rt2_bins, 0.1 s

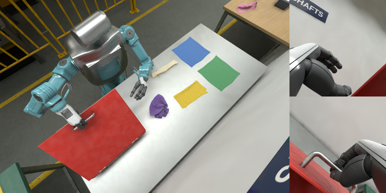R 523 -315 367, 11 0 -99, 99 4 11, 0, tips 16 44 122, 21 54 125, 4 50 124. L 540 -17 302, 29 -95 -15, -76 -13 -64, 44, tips 15 -17 125, 21 -76 125, 4 -76 126. Base. Camera 844 -138 1039, -33 21 -92, 62 79 -4

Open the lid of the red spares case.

0 128 128 128 128 128 128 255 128 128 128 128 128 128 128 128 128 128 128 130 128 128 128 139 128 128 128 128 128 128 128 128 128 128 128 128
